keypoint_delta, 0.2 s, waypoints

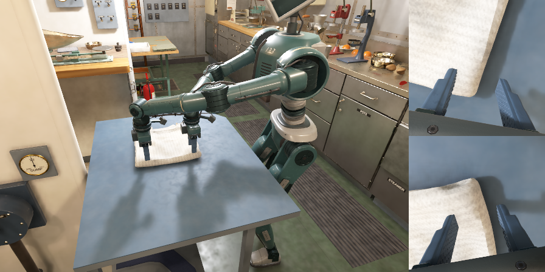R -52 600 897, 0 100 2, 28 2 -96, 50. L -240 601 845, -1 100 3, 29 4 -96, 50. Base. Camera 1490, 0 52 85, 100 0 0

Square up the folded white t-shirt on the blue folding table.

R500524498498497508498502509 L500523498498502508498497508 B500501500
